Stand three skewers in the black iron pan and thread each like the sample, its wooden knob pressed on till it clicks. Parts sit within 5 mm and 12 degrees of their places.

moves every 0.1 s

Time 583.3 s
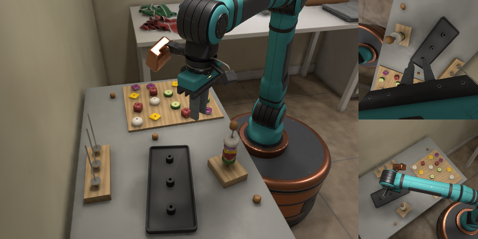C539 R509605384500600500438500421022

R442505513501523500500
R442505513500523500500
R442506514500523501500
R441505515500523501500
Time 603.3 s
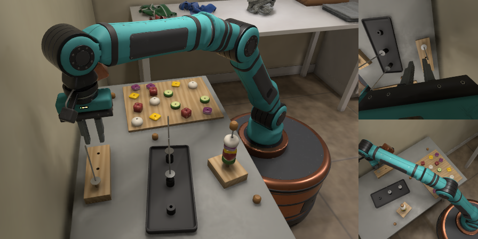C539 R444614370500600500401500483022

R475499498
R486499499500502500500
hold
hold
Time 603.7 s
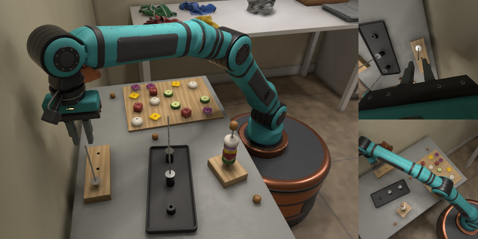C539 R439614369500600500401500486022

hold
hold
R501508501
R501517501
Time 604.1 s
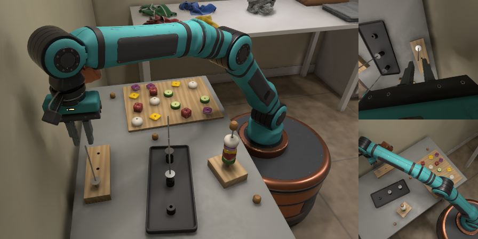C539 R439615369500600500401500486022

R501525501
R501527501
R501525501
R501521501
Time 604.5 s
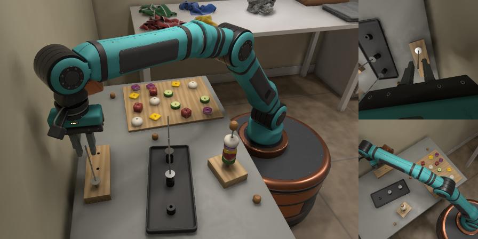C539 R439624369500600500401500486022

R501513501
R501506501
hold
R502498501500500500478
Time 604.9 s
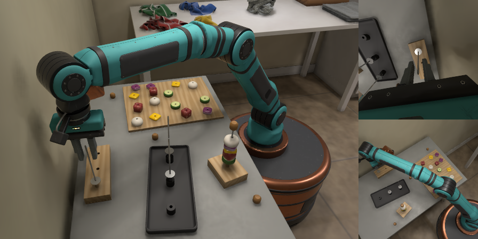C539 R439627369500600500401500486021

R501498501
R501498501
hold
R501496501
R501483501
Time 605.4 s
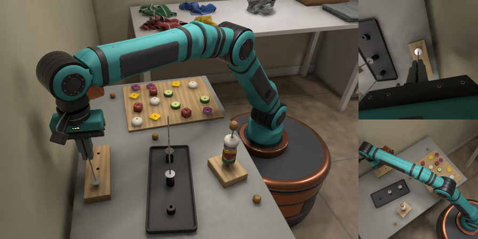C539 R439627369500600500401500486003

R503467500
R513456497
R524454494
R532464491500494500500
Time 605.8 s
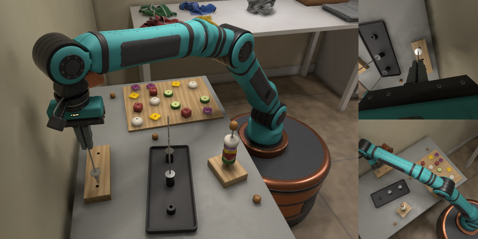C539 R441617369500600500401500486003

R535476490500488500500
R533488490500482500500
R530494491499479500500
R527497492499477500500
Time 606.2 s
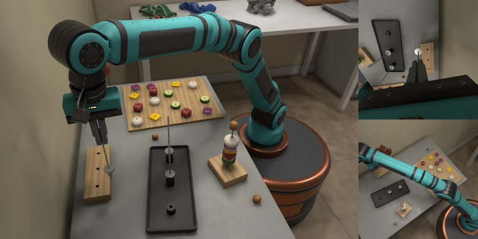C539 R452610365500600501404500472003

R525498493499477500500
R524499493500477500500
R524499493500477500500
R523499494500476500500
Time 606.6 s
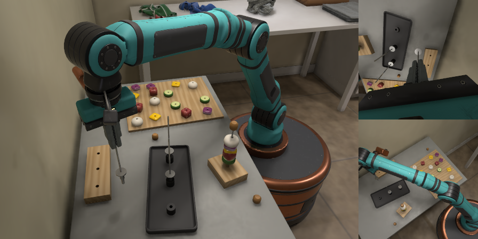C539 R461610362500600500417500444003

R522500494500477500500
R521500494500477500500
R522500494499477501500
R522500494499477500500
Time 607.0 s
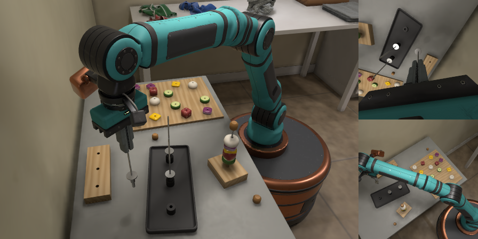C539 R468611360500600500435500424003

R522500494499477500500
R522500494500477500500
R523500494500476500500
R524499494500476500500
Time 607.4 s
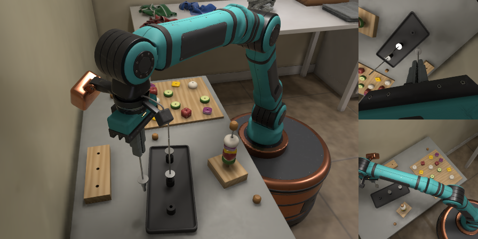C539 R475611357500600500459500409003

R525500493500477500500
R527501492500477500500
R529501491499478500500
R530501491499482500500
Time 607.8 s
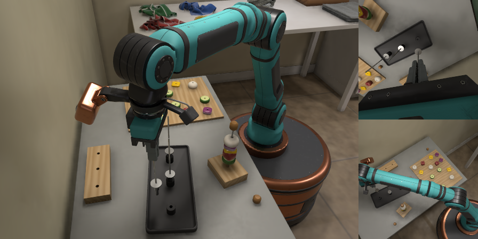C539 R482612355500600500482500402003

R529500492499488500500
R521500494
hold
R504499500500499500500
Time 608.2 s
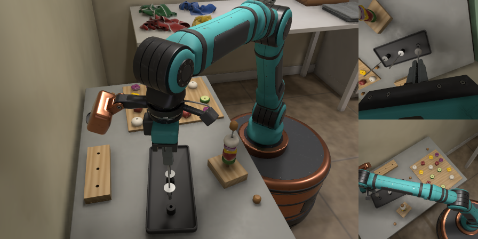C539 R491613352500600500495500400003

hold
R502498501
hold
hold
R501508501
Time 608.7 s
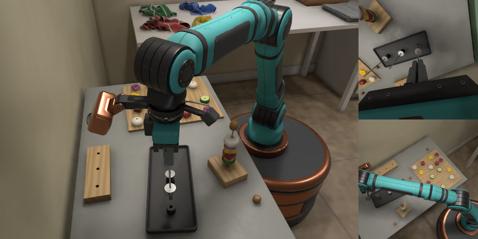C539 R491613352500600500496500400003

R501517501
R501521501
R501518501
R501515501
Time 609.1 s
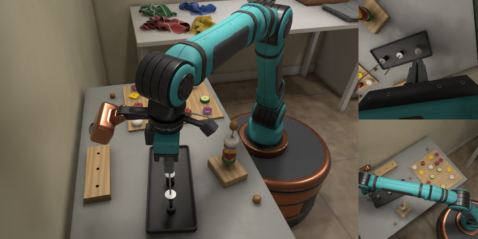C539 R491620352500600500496500400003

R501513501
R501515501
R501515501
R501511501
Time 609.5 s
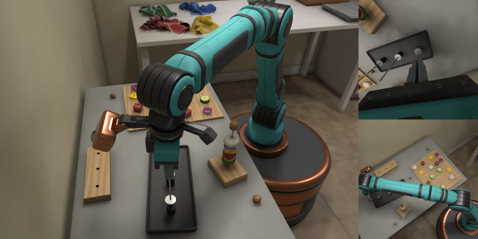C539 R491625352500600500496500400003

hold
hold
hold
R501498501500500500519
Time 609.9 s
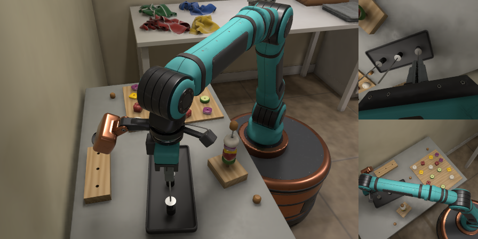C539 R491626352500600500496500400003

hold
hold
hold
R501496500
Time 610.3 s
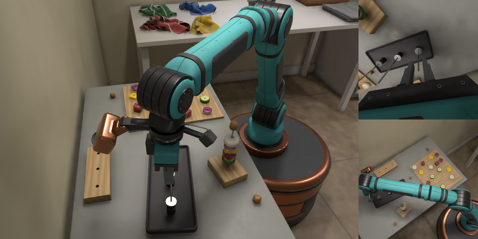C539 R491626352500600500496500400022

R501482501
R502465501
R502447504
R502436508
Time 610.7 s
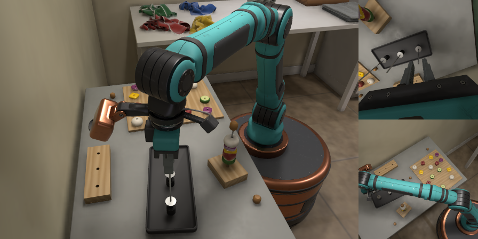C539 R491615352500600500496500400022

R501433517500500498500
R502437529500500497500
R502454545500500496500
R502474558500500496500
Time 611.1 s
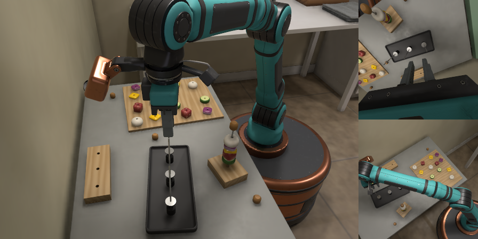C539 R491596363503600500496500400022

R502497566500500495500
R502513568500500495500
R502522568500500495500
R502525568500500495532
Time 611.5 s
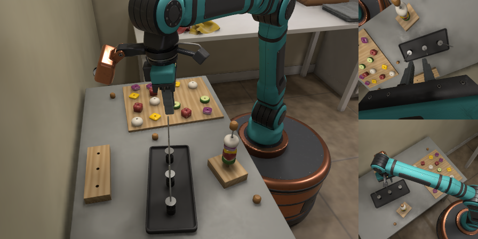C539 R491600385510600499496500400025

R503525568500500494500
R503526568500500494500
R503526567500500494500
R502526567500500495500
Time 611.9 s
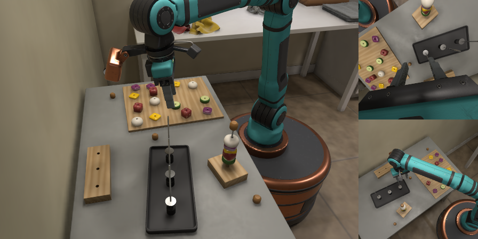C539 R492610408517599499496500400054

R502526568500500495500
R502527567500500495500
R502528567500500495500
R502529566501500495500
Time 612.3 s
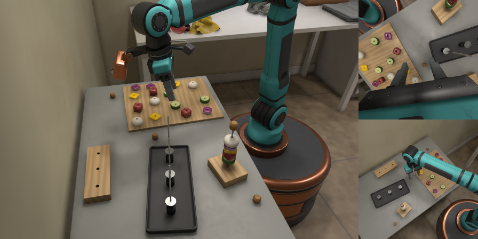C539 R492619430523597498496499400054

R502531565501500495500
R502533564501500496500
R502537562500500496500
R502540559500499497500
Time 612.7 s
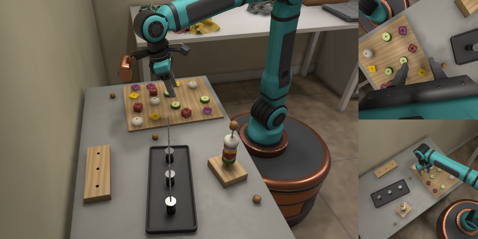C539 R492631451529596498496499400054

R502544554500499497500
R501547547
R501544534
R501538521501500500500
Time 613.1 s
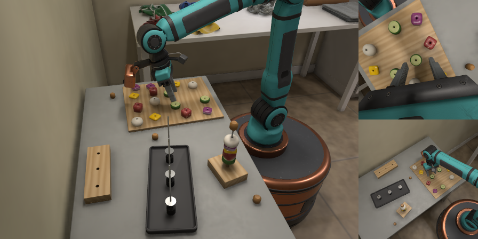C539 R492647466531595498496499400054

R501524510
hold
hold
hold
R501499501
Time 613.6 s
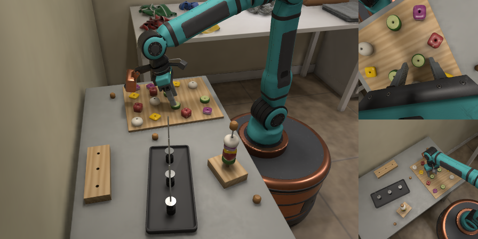C539 R492652467531595499496500400054

hold
R501503501
R501511501
R501517501
R501519501
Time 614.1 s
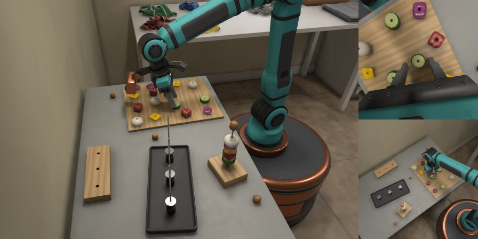C539 R492655467531595499496500400054

R501514501
R501508501
hold
hold
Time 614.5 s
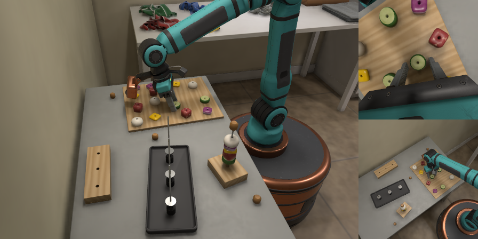C539 R492659467531595499496500400054

R501499500500500500480
hold
hold
hold
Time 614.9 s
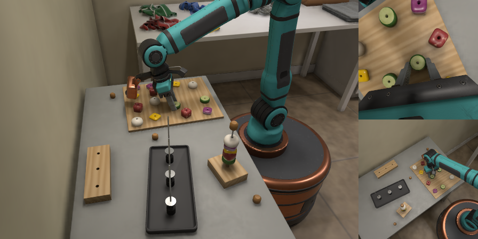C539 R492659467531595499496500400039

R500492498
R499479493500500500494
R498467482
R496459469
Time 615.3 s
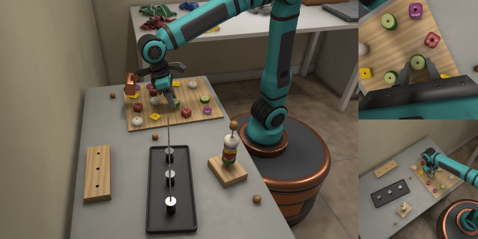C539 R491652464531595499496500400039

R495457458
R494458452
R494459449499500500500
R494459448
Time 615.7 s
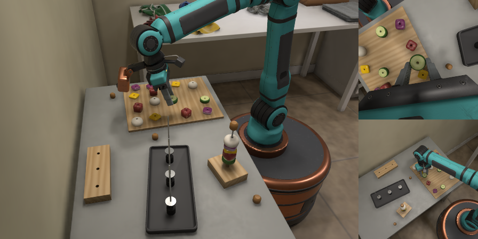C539 R489638448531595499496501400039

R493460447
R493461447
R493461447
R493462447
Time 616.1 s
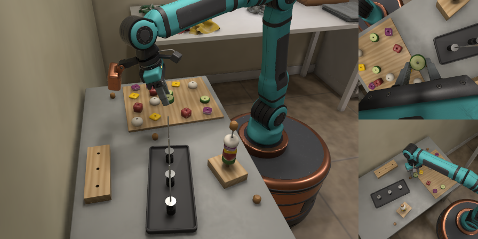C539 R486625429531595499496500400039

R493462446
R493463445
R493465445
R493469445
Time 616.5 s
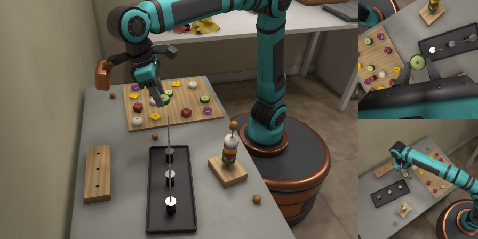C539 R484613411531595499496500400039

R494478451
R496491462
R498500475
hold
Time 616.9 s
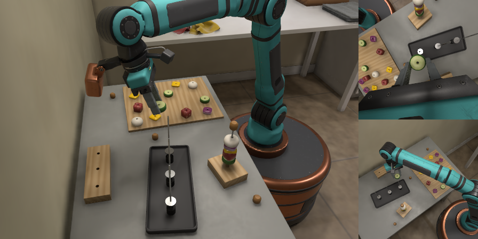C539 R482610398531595499496500400039

R500500496
hold
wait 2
R509501500
R516503500
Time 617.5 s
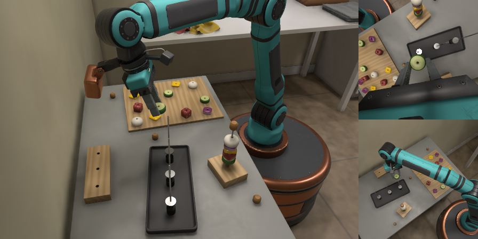C539 R482611397531595499496500400039

R520505500
R517507500
R511510500
R505511501
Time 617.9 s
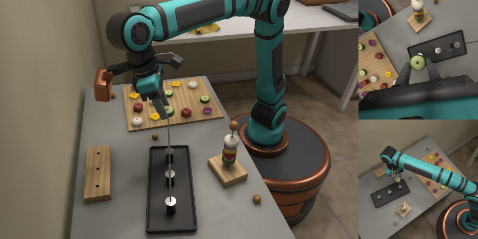C539 R488613397531595499496500400039

R503513501
R501517501
R501526501
R501536501
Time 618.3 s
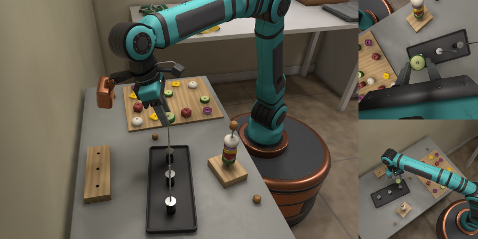C539 R488620397531595499496500400039

R501543501
R501546501
R501546501
R501545501
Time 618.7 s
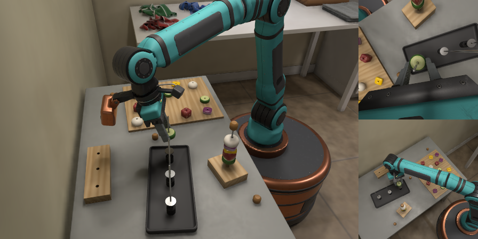C539 R488633397531595499496500400039

R501540501
R501533501
R501520501
hold
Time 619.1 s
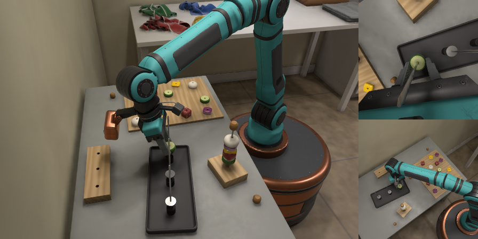C539 R488647397531595499496500400039

hold
hold
hold
R501499501500500500514
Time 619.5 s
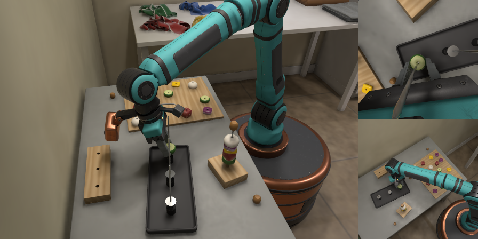C539 R488648397531595499496500400040

R501499501500500500513
hold
hold
R498491501
R492479503
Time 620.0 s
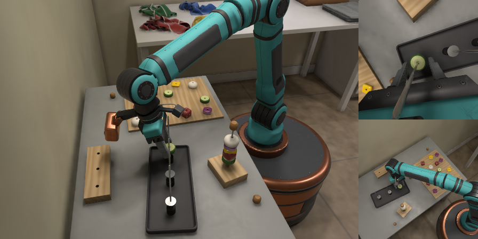C539 R488648397531595499496500400052

R487471514
R485470531
R488477548
R493487559
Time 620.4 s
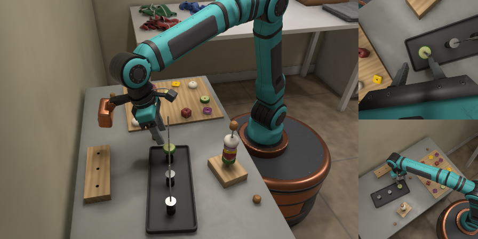C539 R483639405531595499496500400052

R497496564
R499503566
R501506566501500500505
R502508566
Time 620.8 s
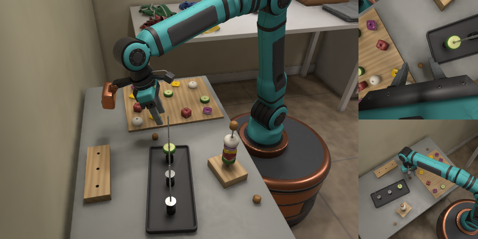C539 R482639427531595498496500400057

R503510565
R504511566500500501497
R504512566
R504512566
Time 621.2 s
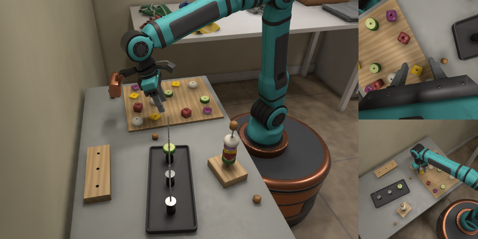C539 R483643449531595498496499400054

R504512565
R504512565
R504512564
R504512563
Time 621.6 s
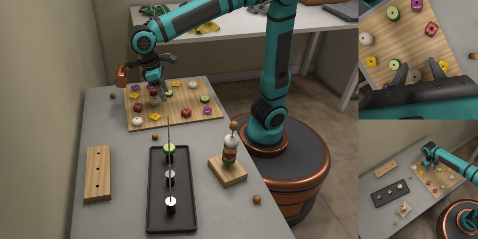C539 R484648470531595498496499400054

R504511556
R504508546
R502505532
R501502518
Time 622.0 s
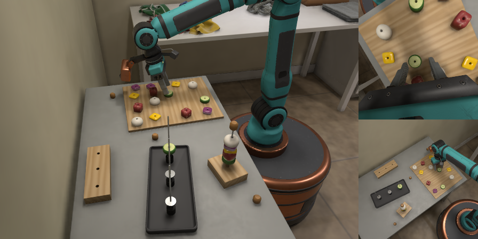C539 R484651487531595498496499400054

hold
R501499502
hold
hold
hold
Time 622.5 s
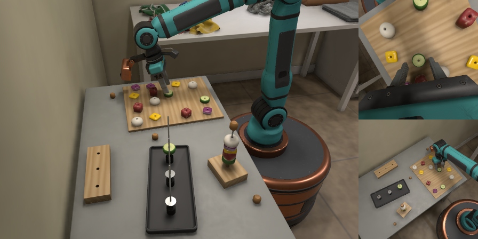C539 R484652488531595498496500400054

R501507500
R501515500
R501520500
R501518500
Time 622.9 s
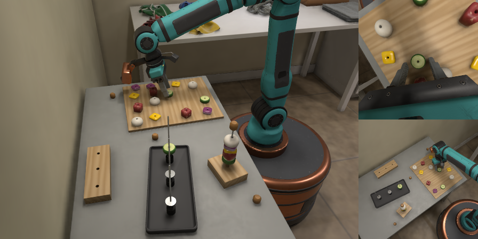C539 R484657488531595499496500400054

R501511500
hold
R501501501
R501500501500500500480
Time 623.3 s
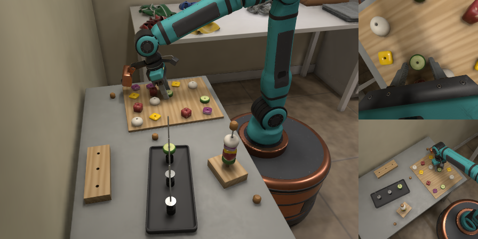C539 R484659488531595498496500400051

hold
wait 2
R501497499500500500494
R501486493
R500473483
